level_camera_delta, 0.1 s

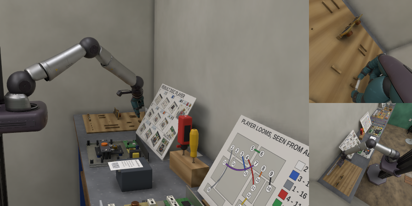R -93 488 1948, 21 98 6, -26 0 97, 15, tips 15 26 124, 15 68 125, 6 45 63, -10 42 56, -22 42 51. Base. Camera 1368, 0 21 98, 100 -1 0

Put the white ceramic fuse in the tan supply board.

R489474425500501500485t501512497i502488497m500500500r500500500l501499500
